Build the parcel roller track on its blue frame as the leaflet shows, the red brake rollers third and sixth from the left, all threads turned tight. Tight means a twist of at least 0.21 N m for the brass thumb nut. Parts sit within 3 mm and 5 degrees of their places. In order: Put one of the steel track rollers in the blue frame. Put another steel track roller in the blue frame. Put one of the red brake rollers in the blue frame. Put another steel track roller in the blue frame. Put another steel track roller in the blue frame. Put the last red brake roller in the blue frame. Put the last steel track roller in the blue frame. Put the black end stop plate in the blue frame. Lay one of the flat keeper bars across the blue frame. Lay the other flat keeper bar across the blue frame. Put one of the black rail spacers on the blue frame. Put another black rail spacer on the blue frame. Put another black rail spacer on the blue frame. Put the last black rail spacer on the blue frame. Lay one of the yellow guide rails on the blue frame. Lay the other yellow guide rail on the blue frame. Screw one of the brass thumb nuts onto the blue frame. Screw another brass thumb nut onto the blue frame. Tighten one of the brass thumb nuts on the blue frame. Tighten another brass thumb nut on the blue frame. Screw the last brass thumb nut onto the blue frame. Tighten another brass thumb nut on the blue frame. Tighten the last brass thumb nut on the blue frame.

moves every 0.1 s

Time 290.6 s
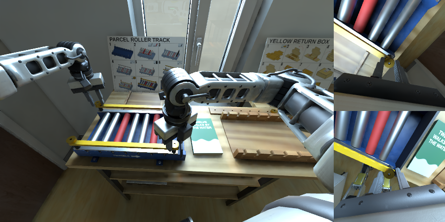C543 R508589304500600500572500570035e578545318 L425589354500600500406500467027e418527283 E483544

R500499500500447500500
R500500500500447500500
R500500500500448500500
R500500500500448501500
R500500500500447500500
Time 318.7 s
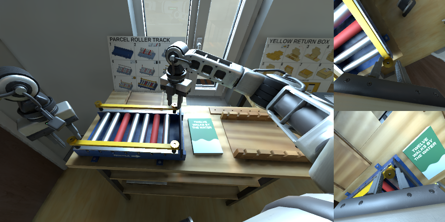C543 R510589352500600500590500457035e573547319 L423589306500600500436500423035e384518248 E483544

R501500500500446500500 L501500500500445500500
R500500500500446500500 L501500500500445500500
R500500500500445500500 L500500500500445500500e502496502
R500500500500445500500 L499500500500445500500
R500500500500445501500 L500500500500446500500
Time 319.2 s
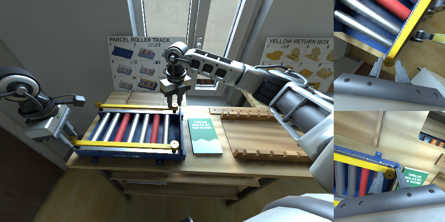C543 R510589352500600500583500556035e573545319 L423589306500600500534500406035e384515248 E483544

R500500500500445501500 L500500500500446500500
R500500500500446500500 L500500500500445500500e502495501
R500500500500446500500 L500500500500445500500
R500500500500445500500 L500500500500445500500
R500500500500445500500 L500500500500445500500e501496500
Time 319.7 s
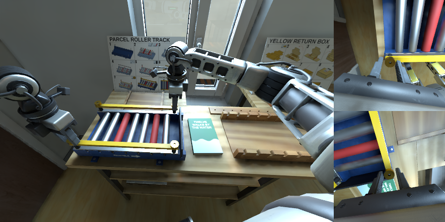C543 R510589352500600500494500600035e574543320 L423589306500600500598500482035e385514248 E483544

R500500500500445500500 L500500500500445500500
R500500500500446500500 L500500500500445500500
R500500500500446500500 L500500500500446500500e502494501
R500500500500445500500 L500500500500446500500
R500499500500445500500 L500500500500445500500
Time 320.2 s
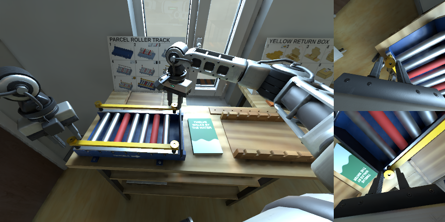C543 R510589352500600500411500545035e574541320 L423589306500600500565500576035e386511249 E483544

R500500500500446500500 L500500500500445500500
R500500500500446500500 L500500500500445500500e503495502
R500500500500445500500 L500500500500445500500
R500500500500445500500 L500500500500445500500
R500500500500447499500 L500500500500448500500
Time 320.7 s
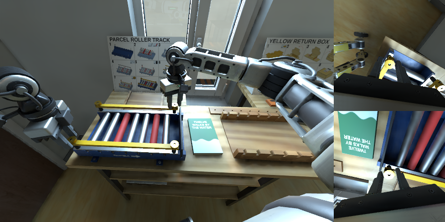C543 R510589352500600500416500446035e575539320 L423589306500600500468500595035e386509249 E483544

R500500500500458499500 L500500500500458500500e503493501
R500500500500471500500 L500500500500471500500
R500500500500485500500 L500499500500485500500
L500500500
hold
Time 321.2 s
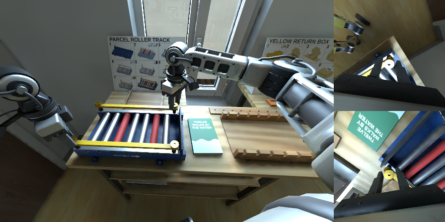C543 R510589352500600501441501419035e575539320 L423589306500600500436500576035e387507249 E483544

hold
R500500500500513500482 L500500500500513500482
R500500500500527500500 L500500500500527500500
R500500500500540500500 L500500500500540500500
R500500500500550501500 L500500500500550500500
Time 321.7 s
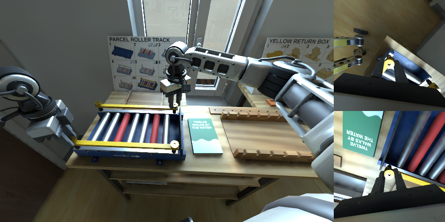C543 R510589352500600500411501455025e575539320 L423589306500600500477500597027e387509249 E483544

R499500500500554501500 L500500499500554500500
R499500500500554500500 L500500499500555500500e499501499
R499500500500554500500 L501500498500555501500
R499500500500555500500 L500500498500555501500
R499500500500555500500 L500500497499555500500
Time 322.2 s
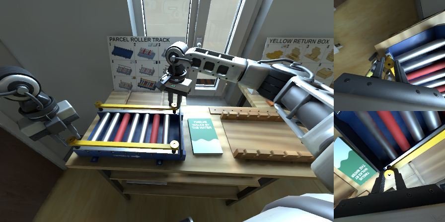C543 R510589351500600500416500554025e574541320 L423589307500600501572500569027e386511249 E483544

R499500500500555500500 L500500497499555500500
R499500500500555500500 L500500497499555500500e499502499
R499500500500554500500 L499500496499555500500
R499500500500554500500 L499500496499555501500
R499500500500555500500 L498500496499555501500
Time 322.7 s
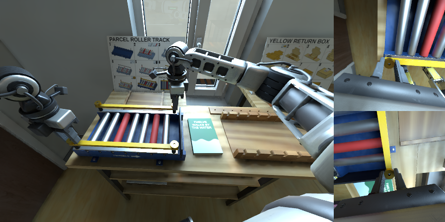C543 R510589351500600500503500600025e574543319 L423589307500600502596500472027e385514248 E483544

R499500500500555500500 L498500496498554501500e499501499
R499500500501555500500 L497500496498554501500
R499500500501555500500 L497500497499555501500
R499500500500555500500 L498500499500555501500
R499500500500554500500 L499500499500555501500e500501500
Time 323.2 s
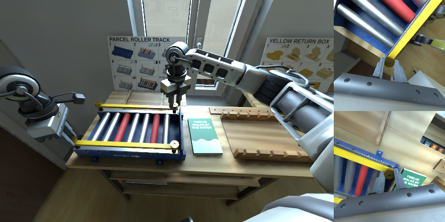C543 R510589351500600500588500547025e574545319 L423589307500600500525500403026e384516248 E483544

R499500500500554500500 L499500499500555500500
R499500500500555500500 L500500499500555500500
R499499500500555500500 L500500498500555501500
R499499500500555500500 L500500498500555501500e500500500
R499499500500555500500 L500499498499555500500
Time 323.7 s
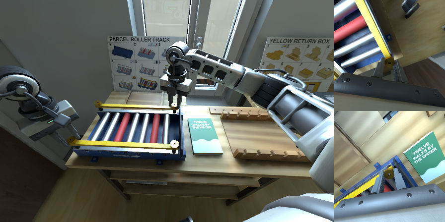C543 R510589351500600500585500448025e573547319 L423589307500600501429500430026e384517248 E483544

R499499500500554500500 L499499497499555500500
R500499500500554500500 L499499497499554500500
R500499500500555500500 L499499497499554501500e500500500
R500499500500553500500 L499499497499553501500
R500499500500542500500 L498499497499543501500
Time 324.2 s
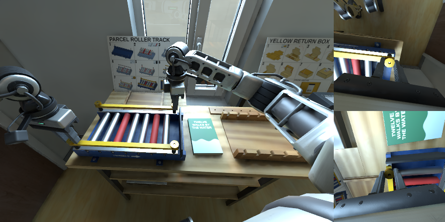C543 R510589351500600500503500400025e572550318 L423589307501600501403500522025e384518248 E483544

R500499500500529500500 L498499497499529501500
R500499500500515500500 L497499497499515501500
hold
hold
R500499500500488500510 L497499497499487501510
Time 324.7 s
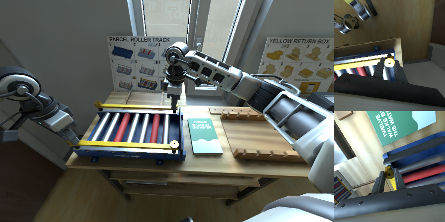C543 R510589351500600500485500401026e572551318 L423589307500600500408500539028e383519248 E483544

R500499500500473500500 L497499497499473501500e500496499
R500500500500459500500 L499499499500461500500
R500501500500450500500 L501500500500453500500
R500501500500447499500 L501501500500449500500e502496502
R500499500500446500500 L500500500500448500500
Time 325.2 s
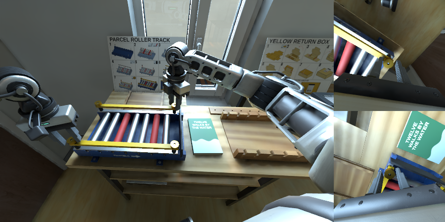C543 R510589352500600501565500424035e573549319 L423589306500600500409500459035e384518248 E483544

R500499499499445500500 L500499500500448500500
R500500499500445500500 L500500500500448500500
R499500500500445500500 L500500500500447500500e501495500
R500500500500446500500 L500500500500447500500
R500500500500446500500 L500500500500448500500
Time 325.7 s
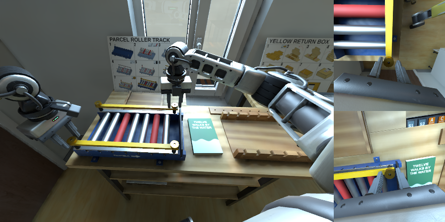C543 R510589351500600500598500517035e573546319 L423589306500600500485500401035e384516248 E483544

R500500500500445500500 L500500500500448500500
R500500500500445500500 L500500500500448500500e501496500
R500500500500446500500 L500500500500448500500
R500500500500446500500 L500500500500448500500
R500500500500445500500 L500500500500448500500
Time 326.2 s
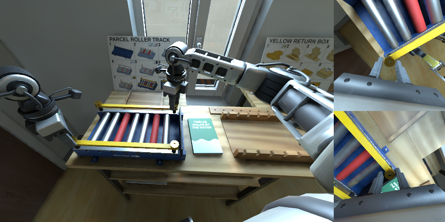C543 R510589351500600500535500594035e574543320 L423589306500600500574500433035e384515248 E483544

R500500500500445500500 L500500500500448500500e501495500
R500500500500445500500 L500500500500448500500
R500500500499446500500 L500499500500448500500
R500500500499446500500 L500500500500448500500
R500500500500445500500 L500500500500447501500e502494501
